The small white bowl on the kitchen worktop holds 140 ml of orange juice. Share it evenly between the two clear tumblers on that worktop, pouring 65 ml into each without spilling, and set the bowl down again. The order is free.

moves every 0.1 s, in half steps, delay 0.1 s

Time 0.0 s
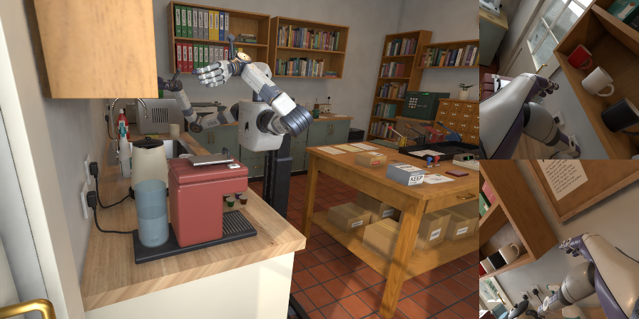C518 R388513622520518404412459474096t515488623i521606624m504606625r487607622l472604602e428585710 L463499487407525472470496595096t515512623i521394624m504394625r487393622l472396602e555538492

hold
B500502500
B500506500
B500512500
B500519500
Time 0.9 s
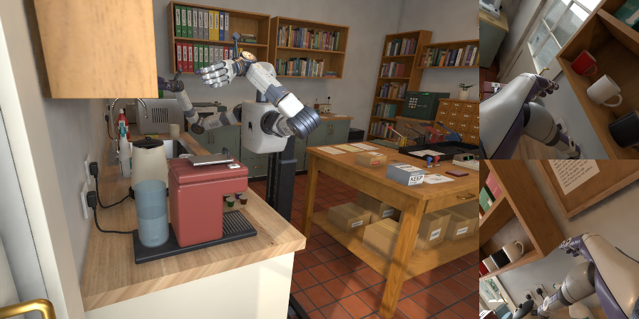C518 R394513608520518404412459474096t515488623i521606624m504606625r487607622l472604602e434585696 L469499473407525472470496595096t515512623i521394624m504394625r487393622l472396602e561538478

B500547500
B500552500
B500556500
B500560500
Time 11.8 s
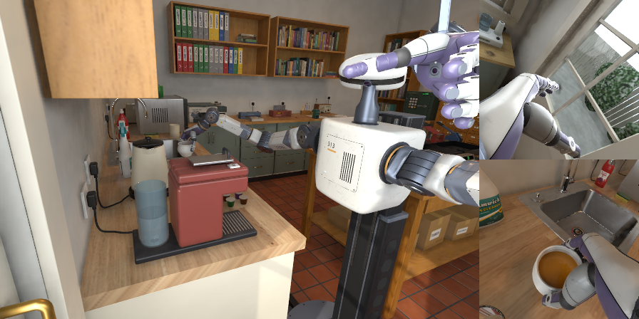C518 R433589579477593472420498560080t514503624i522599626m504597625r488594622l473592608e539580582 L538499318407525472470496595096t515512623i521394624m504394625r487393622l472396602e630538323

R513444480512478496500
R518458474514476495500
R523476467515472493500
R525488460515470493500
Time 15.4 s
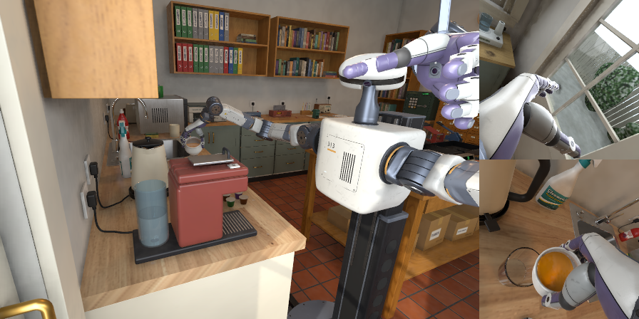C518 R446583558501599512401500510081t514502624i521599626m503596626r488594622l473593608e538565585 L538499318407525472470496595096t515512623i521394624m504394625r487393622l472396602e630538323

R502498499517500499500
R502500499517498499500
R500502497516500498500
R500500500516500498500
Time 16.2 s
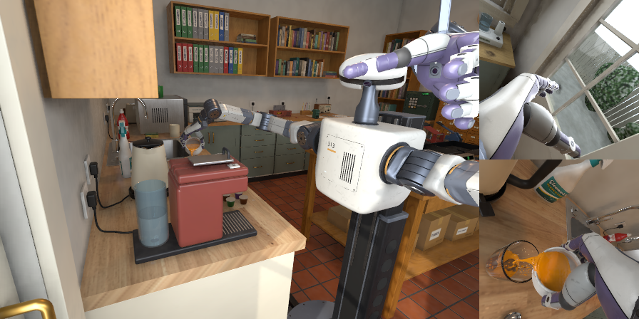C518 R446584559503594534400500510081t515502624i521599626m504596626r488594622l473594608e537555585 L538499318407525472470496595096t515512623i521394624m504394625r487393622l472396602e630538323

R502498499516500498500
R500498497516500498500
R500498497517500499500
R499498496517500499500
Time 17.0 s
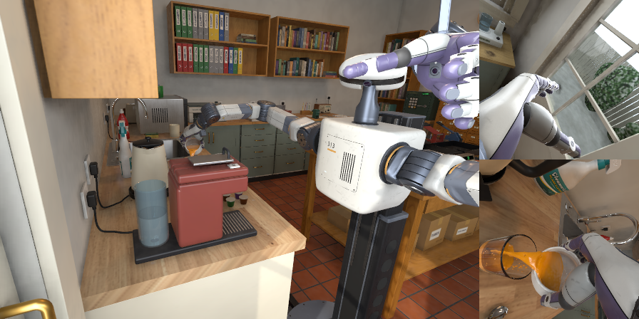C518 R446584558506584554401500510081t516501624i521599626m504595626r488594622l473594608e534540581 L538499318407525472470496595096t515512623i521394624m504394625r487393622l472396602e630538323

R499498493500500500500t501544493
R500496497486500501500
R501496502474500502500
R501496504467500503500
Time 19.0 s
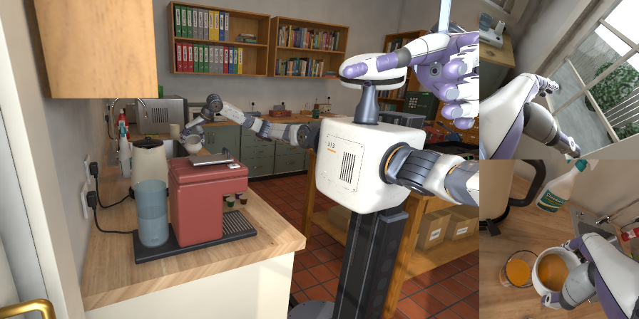C518 R446580558501600505400500510081t515502624i521599626m504596626r488594622l473594608e538568584 L538499318407525472470496595096t515512623i521394624m504394625r487393622l472396602e630538323

hold
hold
hold
hold
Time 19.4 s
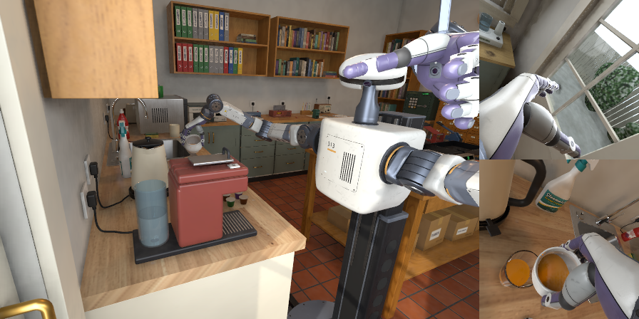C518 R446580558501600505400500510081t515502624i521599626m504596626r488594622l473594608e538568584 L538499318407525472470496595096t515512623i521394624m504394625r487393622l472396602e630538323

R502498493501498502500
R503498485503494500500
R505496471503488500500
R508494458506484501500
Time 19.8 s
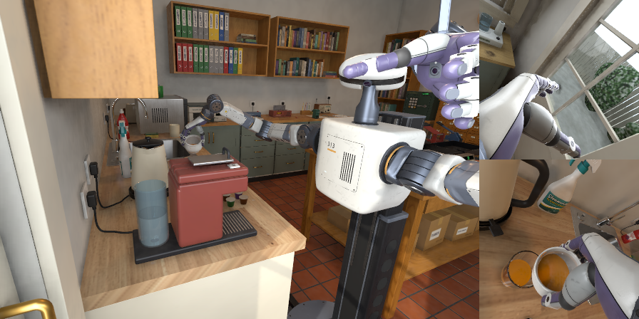C518 R447580555500600507400500506081t515502624i521599626m504596626r488594622l473594608e538567584 L538499318407525472470496595096t515512623i521394624m504394625r487393622l472396602e630538323

R513494442508478501500t504544493i499489502
R516494429510472503500
R519496420511468501500
R518498415511466501500
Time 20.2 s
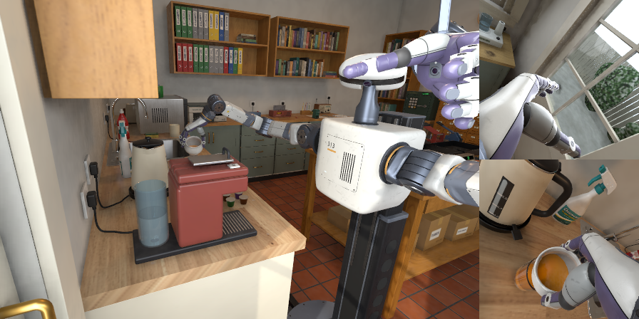C518 R449579542497599513401499488081t516502624i521599626m504596626r488594622l473594608e537561585 L538499318407525472470496595096t515512623i521394624m504394625r487393622l472396602e630538323

R520502414511466501500
R518504418510466503500
R518506428510470503500
R515504441507476502500
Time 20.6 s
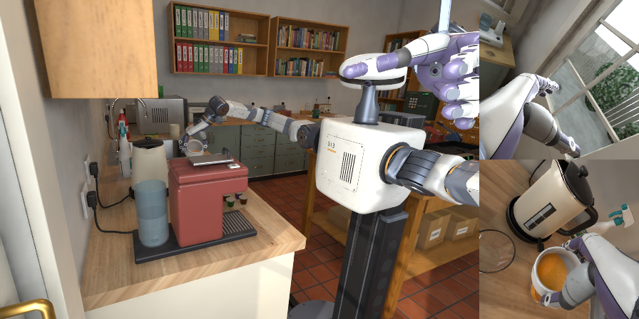C518 R453580527492598520406499466081t516502624i521599626m504595626r488594622l473594608e537546584 L538499318407525472470496595096t515512623i521394624m504394625r487393622l472396602e630538323

R510504454506482501500
R506504468503488500500
R503502485
R504500495500498500500
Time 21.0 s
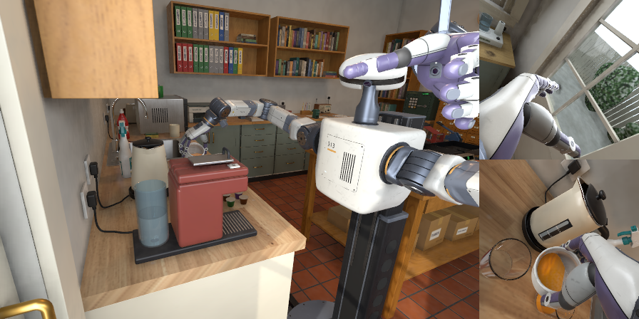C518 R454581520490597522409500458081t516502624i521599626m504595626r488594622l473594608e536539582 L538499318407525472470496595096t515512623i521394624m504394625r487393622l472396602e630538323

R502498499
hold
hold
hold
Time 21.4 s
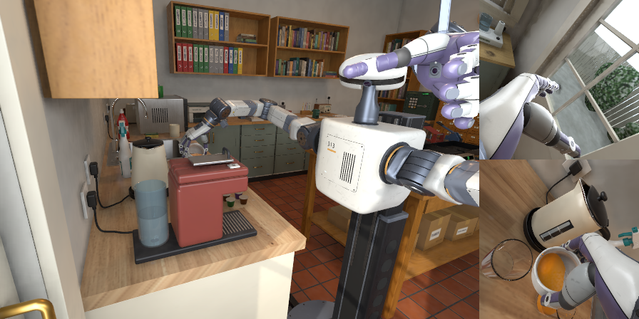C518 R454581520490597522410500457081t516502624i521599626m504595626r488594622l473594608e536539582 L538499318407525472470496595096t515512623i521394624m504394625r487393622l472396602e630538323

hold
hold
hold
hold
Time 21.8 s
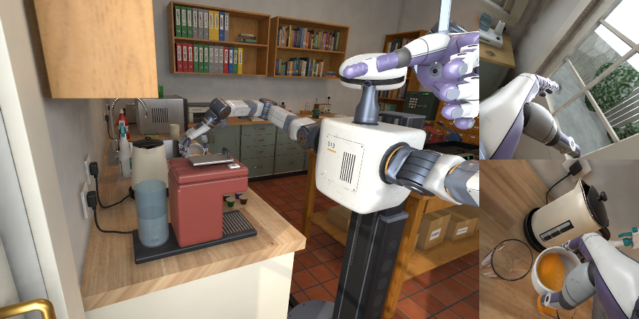C518 R454581520490597522409500457081t516502624i521599626m504595626r488594622l473594608e536539582 L538499318407525472470496595096t515512623i521394624m504394625r487393622l472396602e630538323

Rt501544493i499490502
hold
hold
hold
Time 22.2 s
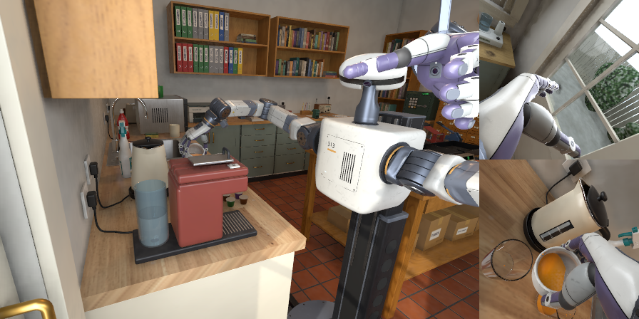C518 R454581520490597522409500457081t515502624i521599626m504596626r488594622l473594608e536539582 L538499318407525472470496595096t515512623i521394624m504394625r487393622l472396602e630538323

hold
hold
hold
hold
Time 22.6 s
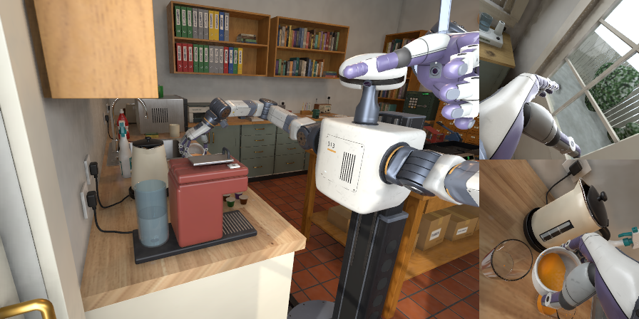C518 R454581520490597522409500457081t515502624i521599626m504596626r488594622l473594608e536539582 L538499318407525472470496595096t515512623i521394624m504394625r487393622l472396602e630538323

hold
hold
R505502494505500504500
R509506485512500506500
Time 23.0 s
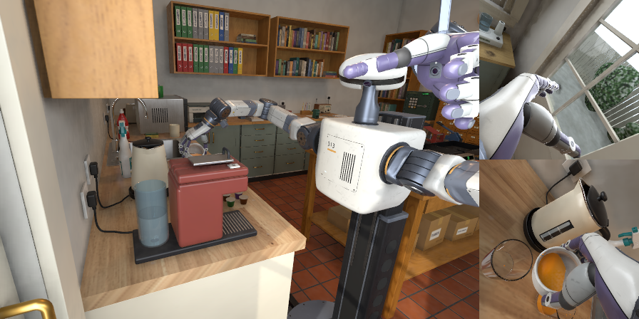C518 R454582519489597523409500458081t515502624i521599626m504596626r488594622l473594608e536539582 L538499318407525472470496595096t515512623i521394624m504394625r487393622l472396602e630538323

R513508480515500506500e490472487
R511506479515500506500
R511506481515500506500
R509504485516500508500
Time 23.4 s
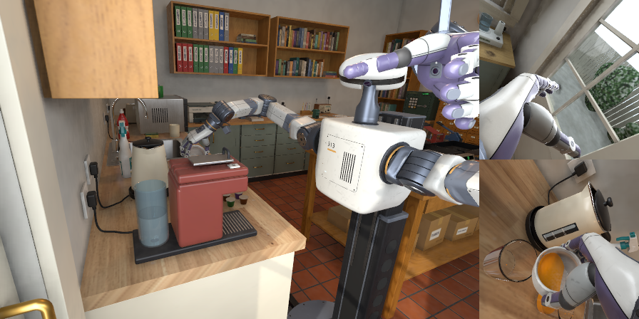C518 R456583516485593533410500457081t515502624i521599626m504596626r488594622l473594608e533533579 L538499318407525472470496595096t515512623i521394624m504394625r487393622l472396602e630538323

R505502491515500509500
R504500492513498507500
R502498496513500507500
R502498496515500506500t503544493
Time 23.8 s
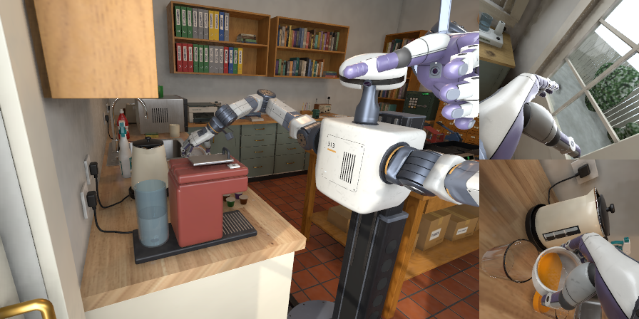C518 R457584515480588543410500457081t515502624i521599626m504596626r488594622l473594608e532527576 L538499318407525472470496595096t515512623i521394624m504394625r487393622l472396602e630538323

R502498499516500508500
R502498499516500508500
R502500499516500508500
R500500500516500508500
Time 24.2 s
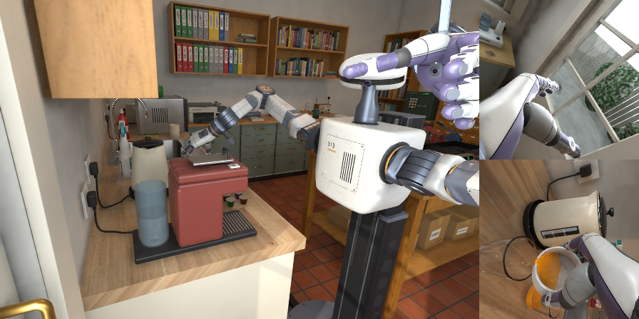C518 R457584515476583551410500457081t515502624i521599626m504596626r488594622l473594608e530522572 L538499318407525472470496595096t515512623i521394624m504394625r487393622l472396602e630538323

R500500500518500507500
R501500502519500508500
R502498499519500508500
R500498497517500509500
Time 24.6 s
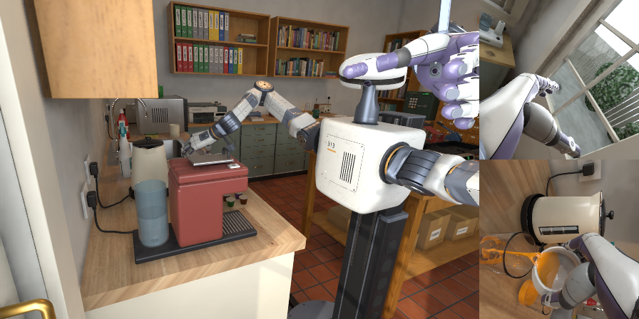C518 R457584516472575560410500457080t515502625i521600626m504596626r488594622l473594608e527518567 L538499318407525472470496595096t515512623i521394624m504394625r487393622l472396602e630538323

R502498496520500510500
R504500495520500510500
R505502494520500510500
R502502493520500510500
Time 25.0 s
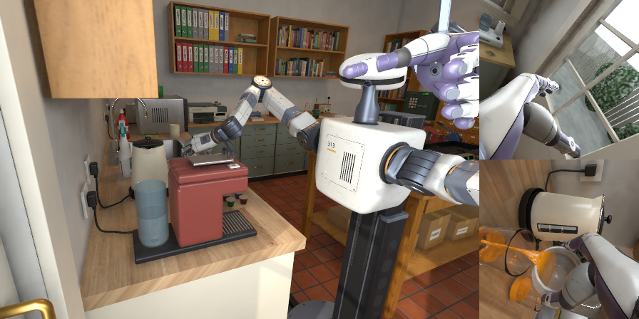C518 R457583515467564570410500457080t516502625i521600626m504596626r488594622l473594608e524513560 L538499318407525472470496595096t515512623i521394624m504394625r487393622l472396602e630538323

R502500493521500511500
R504500492523500510500e475488458
R505502491522500508500e474490457
R504504492522500508500
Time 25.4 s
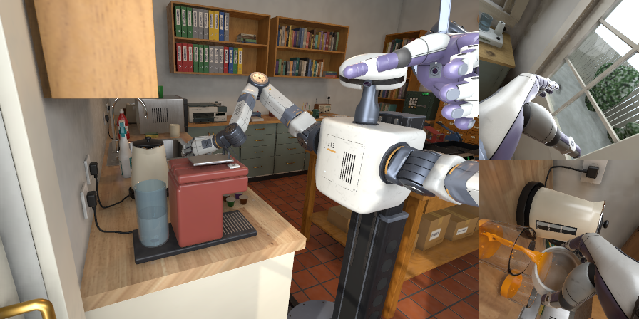C518 R457583514463551578410500457080t516502625i521600626m504596626r488594622l473594608e519510552 L538499318407525472470496595096t515512623i521394624m504394625r487393622l472396602e630539323

R504502492520500510500
R504502492520500510500e473504462
R504502492520500510500e471518472
R505504494519500508500e473518475
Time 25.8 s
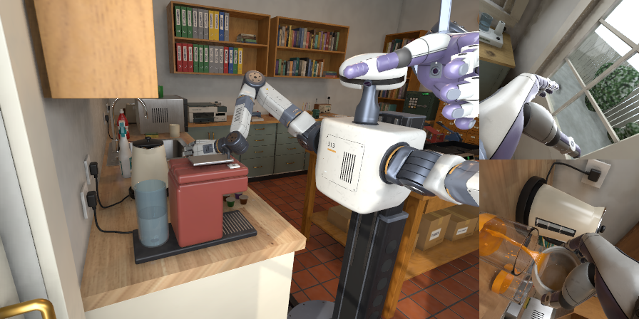C518 R458583513460537584410500457080t516502625i521600626m504596626r488594622l473594608e514511544 L538499318407525472470496595096t515512623i521394624m504394625r487393622l472396602e630538323

R502502499507500502500
R498498504492500496500
R497494510477500490500
R497490512469500486500
